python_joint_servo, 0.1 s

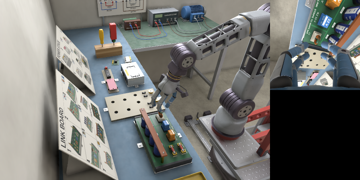R joints 1 -7 119 -5 54 -23, 728 -25 98, 24 -7 -97, 89 42 18, 33, tips 18 -25 147, 18 25 147, -18 25 147, -18 -25 146. Torso joints 148. Base. Camera 1037 592 715, -23 -75 -62, -96 29 0
arm.servo_j([0.017, -0.119, 2.071, -0.086, 0.951, -0.406])
arm.gripper.move(0.033)
arm.move_thumb(0.018, -0.025, 0.147)
arm.move_index(0.018, 0.025, 0.147)
arm.move_middle(-0.018, 0.025, 0.147)
arm.move_ring(-0.018, -0.025, 0.146)
torso.move(0.148)
base.move(0.000, 0.000, 0.000)

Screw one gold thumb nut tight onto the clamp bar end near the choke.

arm.servo_j([0.166, -0.224, 2.212, -0.090, 0.825, -0.723])
arm.move_index(0.018, 0.024, 0.147)
arm.move_ring(-0.018, -0.025, 0.147)
